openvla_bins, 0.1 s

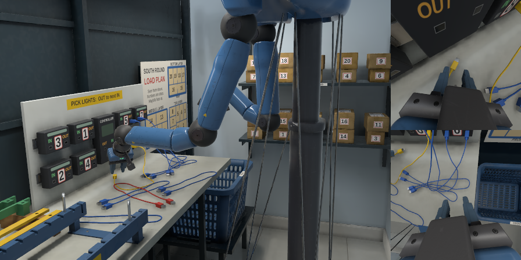R 11 -35 1834, -48 85 20, 8 -19 98, 34. L -324 162 1585, -26 65 71, 90 -11 43, 34. Base. Camera 495, -3 -98 -19

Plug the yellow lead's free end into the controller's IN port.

128 128 128 128 128 128 92 125 132 133 128 130 128 97 128 128 128
